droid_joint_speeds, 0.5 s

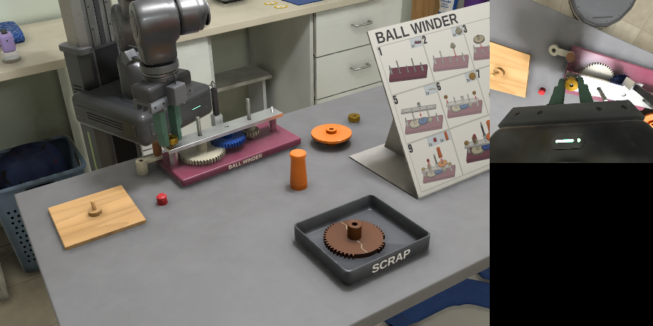R joints 27 35 94 0 51 -30, 432 -268 81, 0 0 -100, -5 100 0, 24. Torso joints 487. Camera 1176 -895 543, -58 65 -48, 77 63 -7

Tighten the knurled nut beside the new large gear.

[0.00, 0.00, 0.01, 0.00, -0.01, 2.12, 1.00, 0.000]
